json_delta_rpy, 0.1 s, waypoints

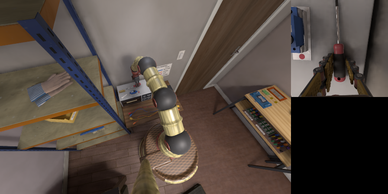R 756 54 24, 0 0 -100, 99 10 0, 31. Base. Camera 45 173 1003, 46 -15 -88, -30 -95 0

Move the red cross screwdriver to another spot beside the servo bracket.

{"arm": {"position": {"x": 0.6, "y": 0.1, "z": -0.3}, "rotation": {"roll": 0.0, "pitch": 0.0, "yaw": -0.1}, "grip": 0.16}, "base": {"forward": 0.7, "left": 0.0, "turn_left": 0.0}}
